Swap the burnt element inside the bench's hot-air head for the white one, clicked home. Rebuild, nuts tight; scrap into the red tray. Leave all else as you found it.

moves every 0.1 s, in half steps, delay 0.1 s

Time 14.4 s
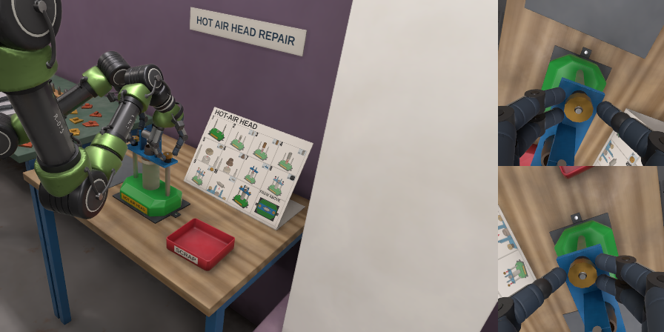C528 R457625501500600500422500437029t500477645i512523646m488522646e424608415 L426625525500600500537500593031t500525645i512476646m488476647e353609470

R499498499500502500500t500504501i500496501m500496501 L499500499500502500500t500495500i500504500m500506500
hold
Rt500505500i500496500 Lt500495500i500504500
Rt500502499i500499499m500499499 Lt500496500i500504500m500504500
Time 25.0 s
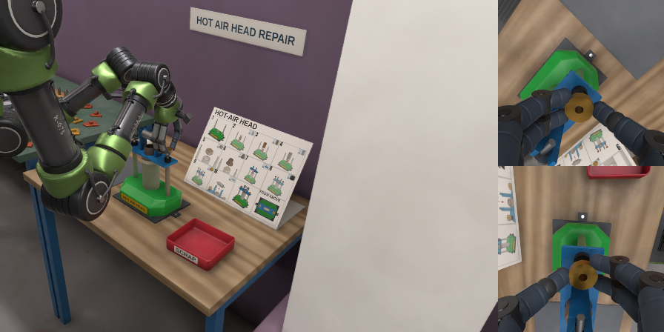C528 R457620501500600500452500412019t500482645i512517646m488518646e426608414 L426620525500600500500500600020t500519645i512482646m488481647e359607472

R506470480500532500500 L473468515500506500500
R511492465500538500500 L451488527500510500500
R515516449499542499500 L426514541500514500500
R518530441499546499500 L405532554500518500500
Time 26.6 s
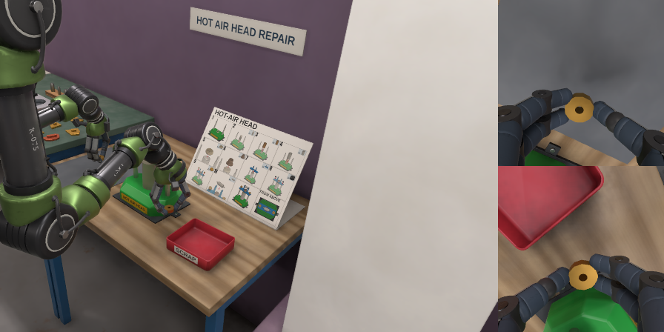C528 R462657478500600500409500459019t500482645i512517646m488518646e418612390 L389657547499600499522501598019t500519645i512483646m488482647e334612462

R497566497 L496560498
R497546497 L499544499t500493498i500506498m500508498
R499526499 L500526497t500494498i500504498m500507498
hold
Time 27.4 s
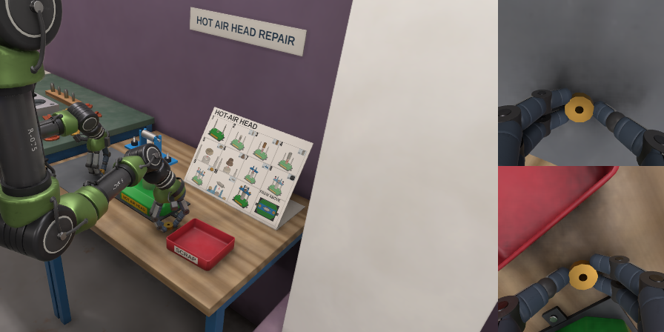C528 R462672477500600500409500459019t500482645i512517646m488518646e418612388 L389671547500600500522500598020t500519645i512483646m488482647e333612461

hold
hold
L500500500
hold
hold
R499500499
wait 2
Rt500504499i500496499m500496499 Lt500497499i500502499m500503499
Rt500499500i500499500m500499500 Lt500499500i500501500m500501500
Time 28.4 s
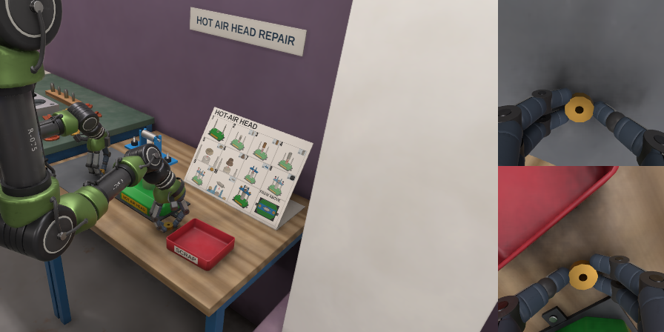C528 R462672477500600500409500459019t500482645i512517646m488518646e418612388 L389671547500600500522500598020t500519645i512483646m488482647e333612461

Rt500499500i500502500m500502500 Lt500501500i500498500m500498500
Rt500498500i500503500m500503500 Lt500503500i500497500m500497500
Rt500497500i500504500m500504500 Lt500504500i500496500m500496500
Rt500494500i500508500m500507500 Lt500506500i500494500m500493500
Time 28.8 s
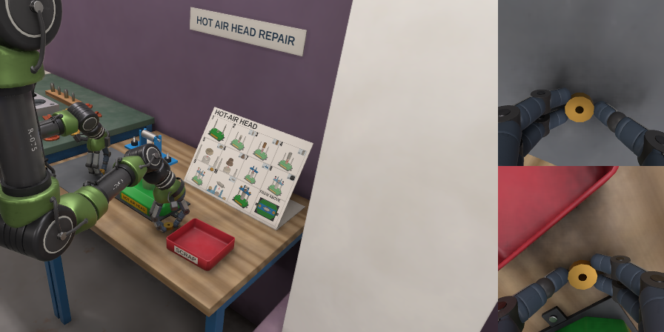C528 R462672477500600500409500459023t500479645i512519647m488520647e418612388 L389671547500600500522500598023t500521645i512481646m488480647e333612461

Li500494500
Rm500504500 Lm500496500
Rt500498500
hold
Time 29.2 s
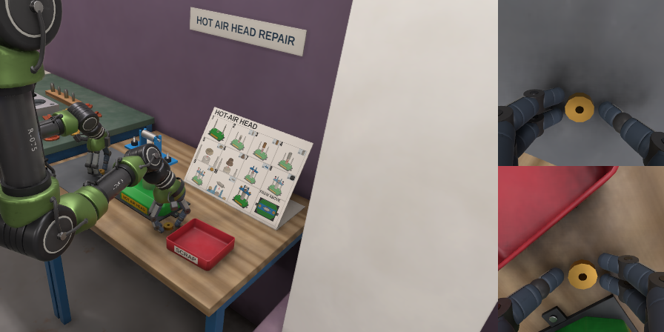C528 R462672477500600500409500459035t500474645i512526647m488526647e418612388 L389671547500600500522500598035t500527645i512475646m488474647e333612461

R500488497 L499490499
R500470497 L499474499
R501444499 L499448499
R504422496 L500422497
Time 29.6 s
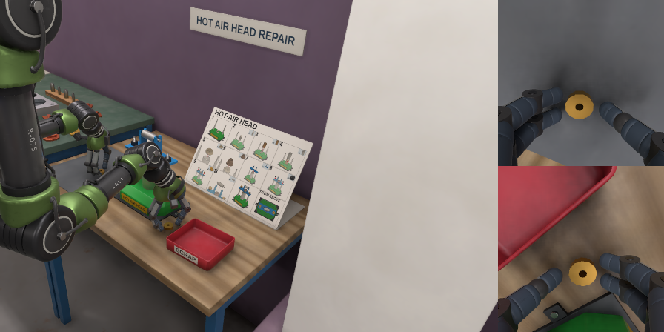C528 R462669477500600500409500459037t500473645i512526647m488526647e417612388 L389669547500600500522500598036t500527645i512474646m488474647e333612461

R510410493t500491500i500509500m500509500 L503402503
R517408489t500484500i500516500m500516500 L510392510
R527414485 L518396522500502500500t500505500i500495500m500495500
R534418481500498500500t500491500 L529408533
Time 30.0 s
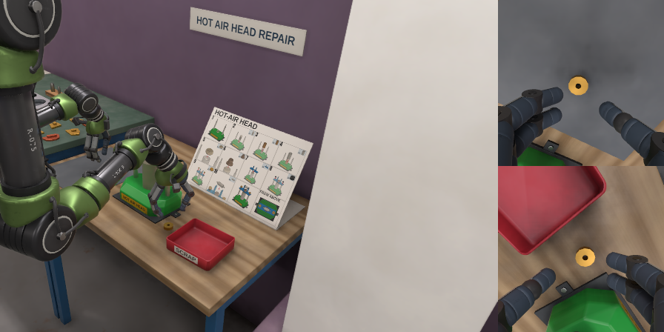C528 R463657477500600500409500459050t500466645i512533647m488533647e418612389 L389656548500600500522500598036t500527645i512474646m488474647e334612462

R542424477 L540426548500504500500
R547426474500496500500 L552444563t500502500
R550428471 L563462578500504500500
R552428470 L572478589500506500500
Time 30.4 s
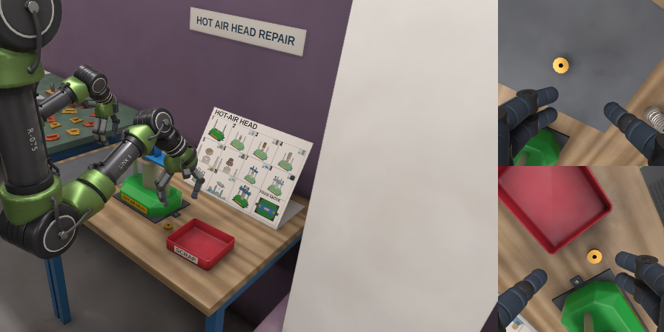C528 R471643473500600500409500457068t500457645i512542647m488542647e418612390 L397642557500600500524500597046t500532645i512469646m488469647e341610471

R553428471499498499500 L580490598500506500500
R553428471499498499500 L584494602500506500500
R552428470499496499500 L584496602500506500500
R552428470 L580496598501506499500
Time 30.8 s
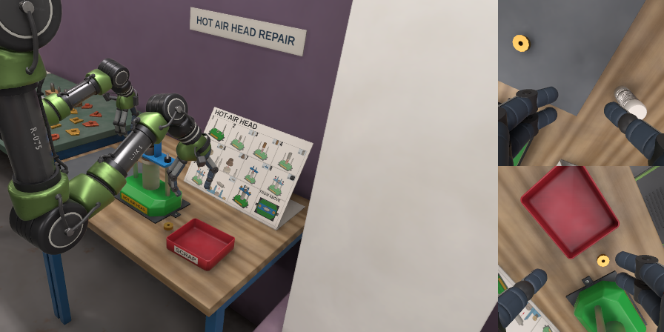C528 R480631468500600500410500456068t500457645i512542647m488542647e421612394 L410640573500600499527501596046t500532645i512469646m488469647e353605487

R552428470 L569498584501506499500
R552428470500498500500 L554498565
R546434473 L534498542
R540444475500498500500
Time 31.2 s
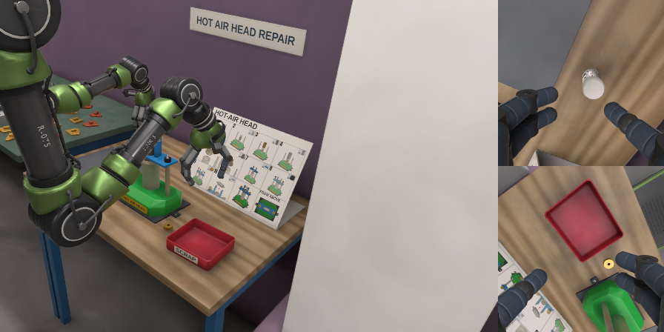C528 R489619464500600500411500455068t500457645i512542647m488542647e426611399 L421640587499600499530501595046t500532645i512469646m488469647e363595501

R527460482
R514476489 L500498500
hold
R501496499
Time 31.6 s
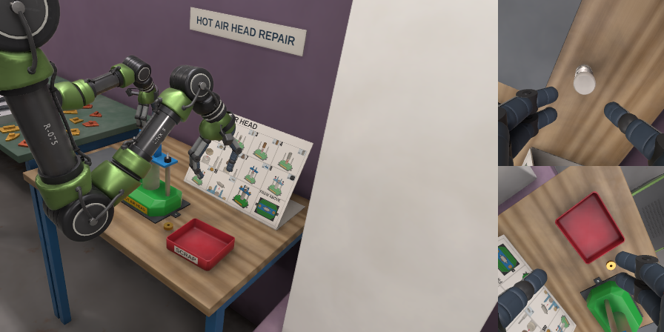C528 R493613461500600500411500454068t500457645i512542647m488542647e430610403 L423640588500600500530501595046t500532645i512469646m488469647e365593503

hold
hold
hold
hold
L497510503
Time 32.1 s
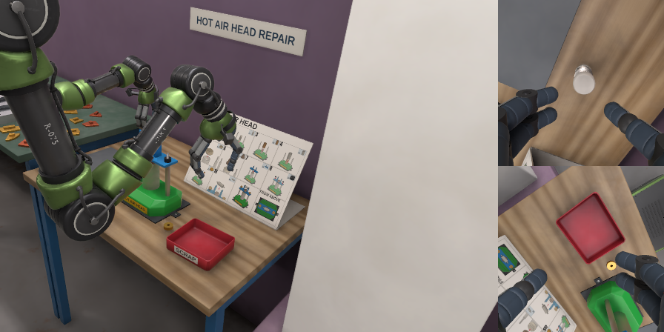C528 R493613461500600500411500454068t500457645i512542647m488542647e431610403 L423640589500600500530500595046t500532645i512469646m488469647e365593503

L494526508
L493548510
L494562508
L497566503
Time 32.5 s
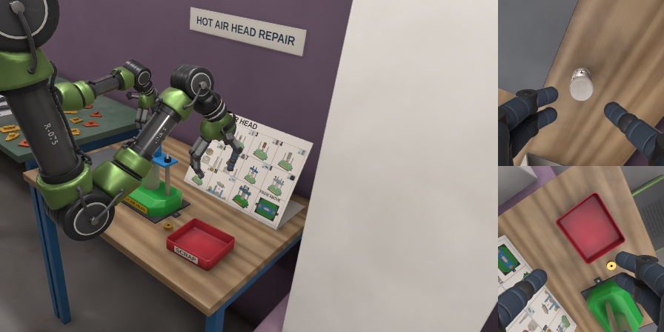C528 R493613461500600500411500454068t500457645i512542647m488542647e431610403 L422645590500600499530501595046t500532645i512469646m488469647e365593504

L497560500
L497548497
L497536497
L499520499
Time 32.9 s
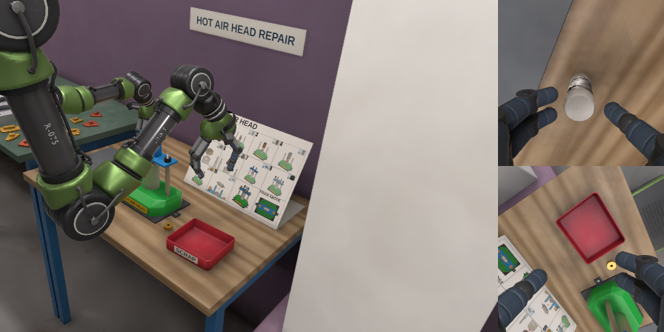C528 R493613461500600500411500454068t500457645i512542647m488542647e431610403 L422655590500600499530501595046t500532645i512469646m488469647e365592504

hold
hold
L499500499
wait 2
Lt500492500i500508500m500509500
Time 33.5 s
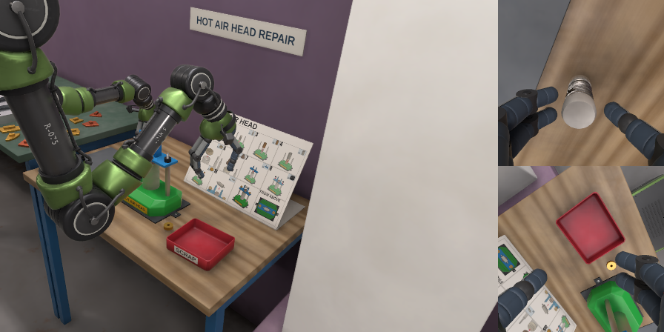C528 R493613461500600500411500454068t500457645i512542647m488542647e431610403 L422657590500600500530500595046t500532645i512469646m488469647e365592504

Lt500488500i500511500m500512500
Lt500488500i500511500m500512500
Lt500499500i500501500m500502499
Lt500495498i500503499m500505498
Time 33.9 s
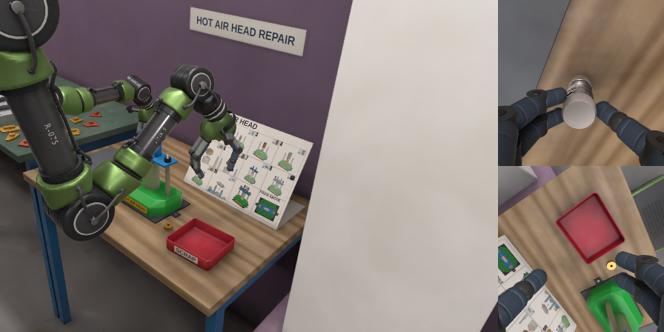C528 R493613461500600500411500454068t500457645i512542647m488542647e431610403 L422657590500600500530500595027t500522646i512478646m488478647e365592504

Lt500490496i500506498m500508497
Lt500487495i500509497m500510497
Lt500489496
L499490499t500490497i500509498m500511497
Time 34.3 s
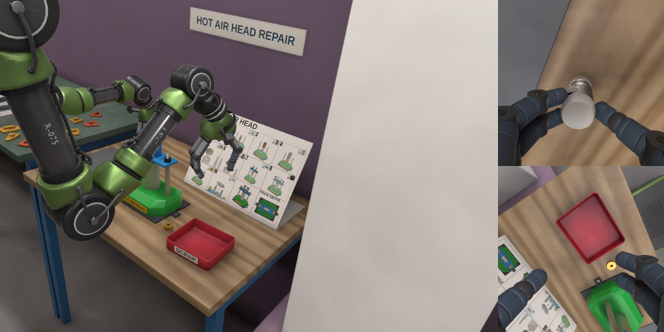C528 R493613461500600500411500454068t500457645i512542647m488542647e431610403 L422657590500600500530500595024t500520644i512479646m488479646e365592504

L499476499
L497458494
L495440489m500510497
L485436470
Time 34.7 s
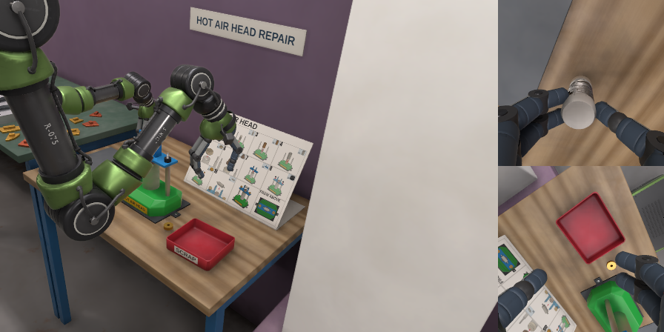C528 R493613461500600500411500454068t500457645i512542647m488542647e431610403 L422653590500600500530500595024t500521644i512480646m488479646e365593504

L471444447
L458462418
L446480397
L439492384
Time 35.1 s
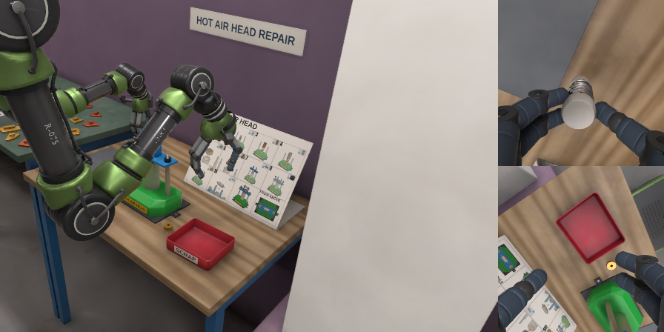C528 R493613461500600500411500454068t500457645i512542647m488542647e431610403 L417645581500600500530500595024t500521644i512480646m488479646e361598497

L435496377
L436498376
L439498373
L443500371
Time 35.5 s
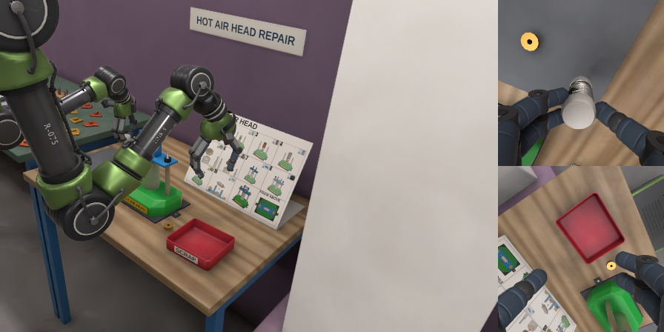C528 R493613461500600500411500454068t500457645i512542647m488542647e431610403 L407644562500600500530500595024t500521644i512480646m488479646e350607481

L449500372
L453500370
L459500368
L463500366499502501500
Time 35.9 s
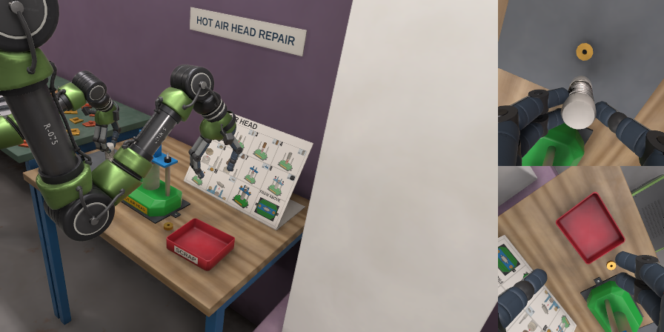C528 R493613461500600500411500454068t500457645i512542647m488542647e431610403 L399645540500600500530500595024t500521644i512480646m488479646e337611465

L472498369
L484498374500504500500
L500498378500506500500
L518500386500508500500
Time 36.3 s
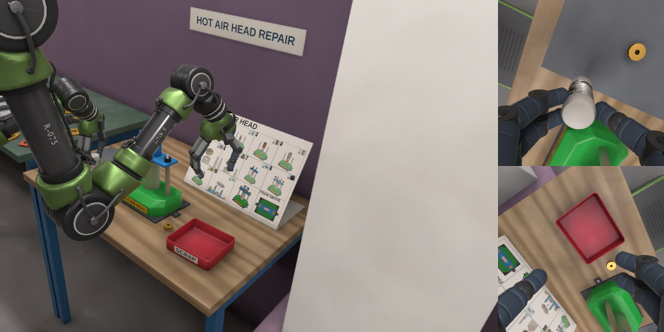C528 R493613461500600500411500454068t500457645i512542647m488542647e431610403 L395644519500600501531499595024t500521644i512480646m488479646e324612452

L535500392497510500500
L556500399497512500500
L576498405497514500500
L592498412499516499500
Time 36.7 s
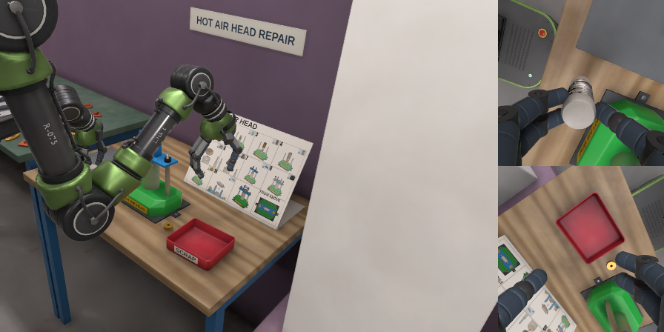C528 R493613461500600500411500454068t500457645i512542647m488542647e431610403 L401645501500600500537500593024t500521644i512480646m488479646e317611452

L601500415499518499500
L608498416500520500500
L611498416500520500500
L612498418499520499500
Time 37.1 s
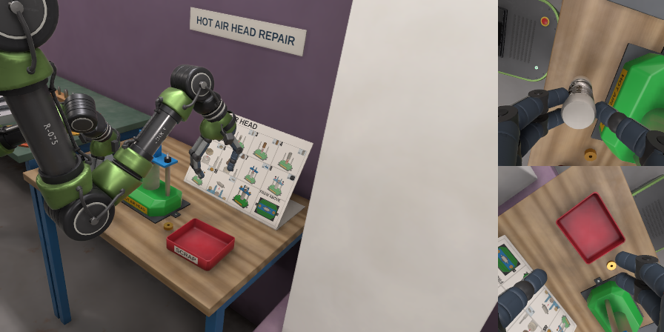C528 R493613461500600500411500454068t500457645i512542647m488542647e431610403 L418645487500600501546500589024t500521644i512480646m488479646e326612457

L611498419499520499500
L606502423499520499500
L596508430499518499500i500509496
L578520442499516499500
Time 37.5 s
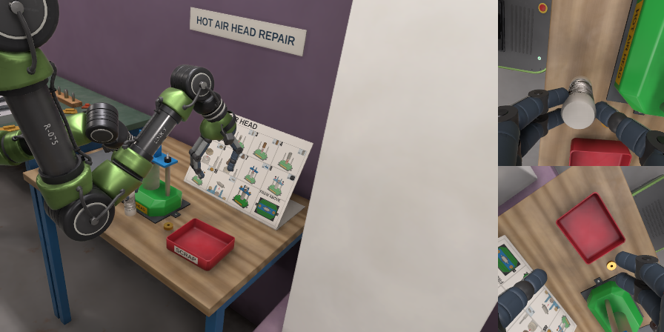C528 R494613461500600500411500454068t500457645i512542647m488542647e431610403 L436645474499600501556500583024t500521644i512480646m488479646e341611458

L553534457
L530544474499506499500
L513546488
L504542496
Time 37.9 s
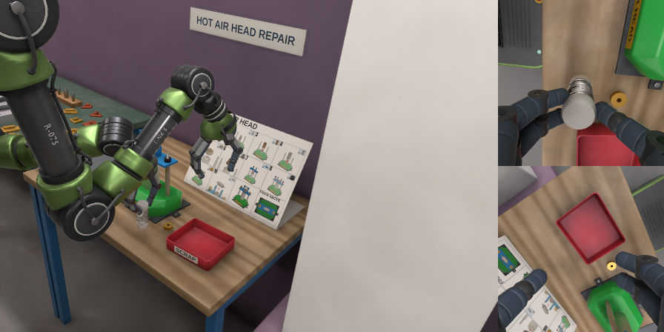C528 R494613461500600500411500454068t500457645i512542647m488542647e431610403 L446651467500600500561500580024t500521644i512480645m488479646e350610457

L499536499
L497526500
L497516500
hold
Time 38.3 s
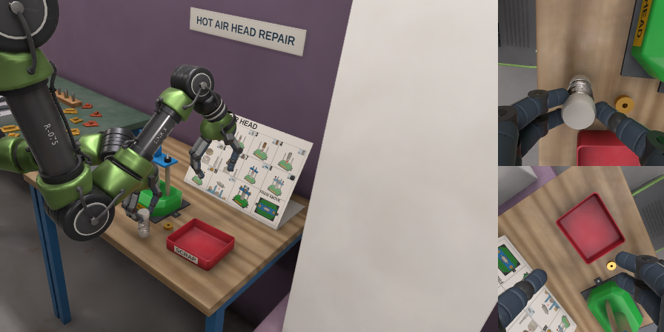C528 R494613461500600500411500454068t500457645i512542647m488542647e431610403 L446657467500600500561500579024t500521644i512480645m488479646e350610457

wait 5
L496498501
hold
hold
hold
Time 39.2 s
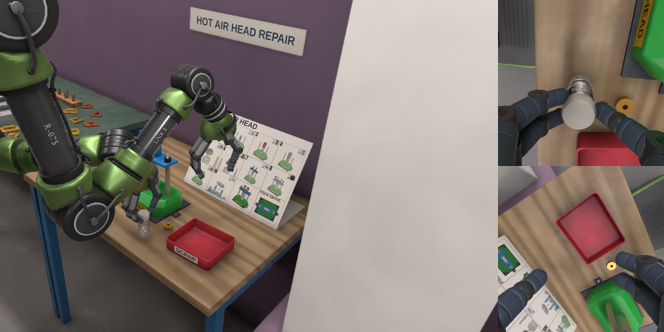C528 R494613461500600500411500454068t500457645i512542647m488542647e431610403 L446657467500600500561500579024t500521644i512480645m488479646e349610457

hold
Lt500495499i500504499m500505499
Lt500499500i500501500m500501500
Lt500501500i500498500m500498500
L499500499t500503500i500497500m500497500
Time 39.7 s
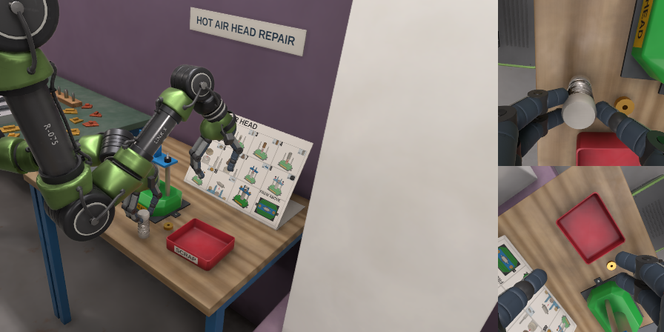C528 R494613461500600500411500454068t500457645i512542647m488542647e431610403 L446657467500600500561500579026t500522645i512479646m488479647e349610457

Lt500504500i500496500m500496500
Lt500508500i500492500m500491500
Lt500507500i500493501
Lt500506500
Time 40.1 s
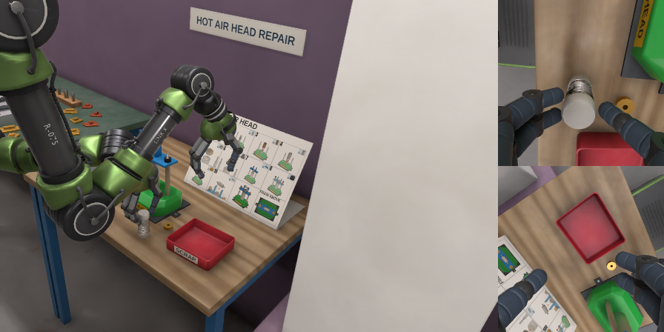C528 R494613461500600500411500454068t500457645i512542647m488542647e431610403 L446657467500600500561500579034t500526645i512475646m488474647e349610457

Li500497501m500498500
hold
L497488500
L496472498
L497446500
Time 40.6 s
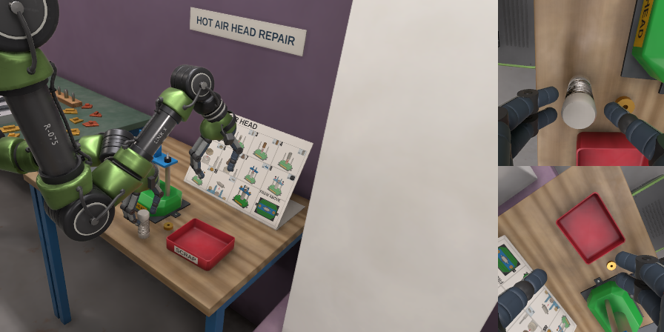C528 R494613461500600500411500454068t500457645i512542647m488542647e431610403 L446657467500600500561500579046t500532645i512470647m488469647e349610457

L499418499
L498396504
L495382513
L491378525t500509501i500491500m500491500
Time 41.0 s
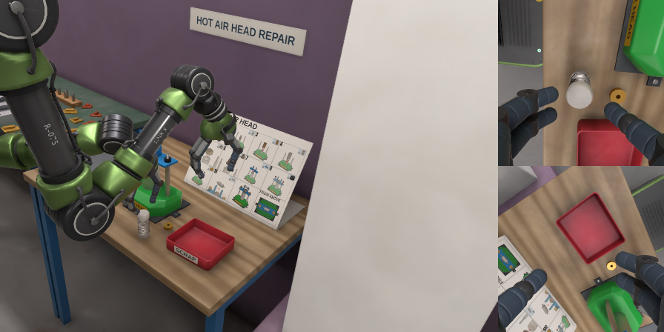C528 R494613461500600500411500454068t500457645i512542647m488542647e431610403 L446646467500600500561500579046t500532645i512469647m488469647e351610457

L488382539t500512501i500488500m500488500
L483392558
L481402573
L478414590
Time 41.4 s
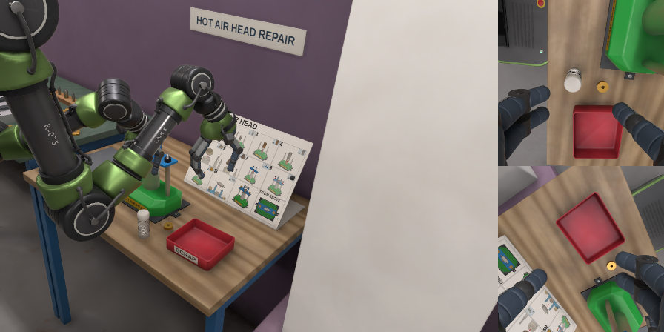C528 R494613461500600500411500454068t500457645i512542647m488542647e431610403 L445627473501600500561500579065t500542646i512460647m488459647e356609458

L475420604
L472428613
L473432620
R489498505 L482448617
